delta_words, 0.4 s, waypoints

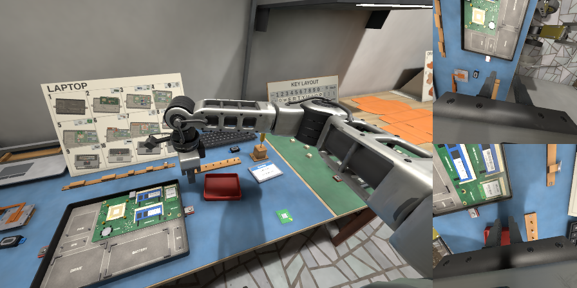R -76 371 306, 0 100 0, -29 0 96, 16. L -350 229 67, 0 100 0, 30 0 -95, 37. Base. Head -17 39. Camera 424, 0 63 78, 100 0 0

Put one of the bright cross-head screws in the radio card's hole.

R right 37 down 6 away 69 tipaway 0 L right 0 B500500500
